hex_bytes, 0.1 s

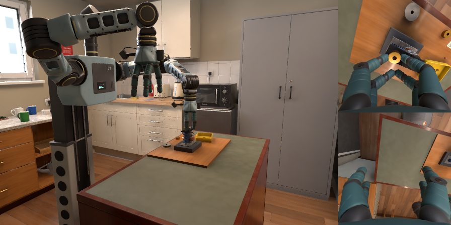R -67 54 701, 0 100 0, 27 0 96, 112, tips 19 -66 131, 19 66 131, -19 66 131, -19 -66 131. L 100 264 1067, 0 100 0, 3 0 100, 20, tips 19 18 131, 19 -19 131, -19 -6 127, -19 7 127. Base. Camera 1253, 0 18 98, 100 1 0

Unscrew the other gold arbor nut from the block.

8008008008008008000008008008008008008008008008008008008008047D48058007FFA10BD17FC8288038007D58038007AA81E80085281E800800800
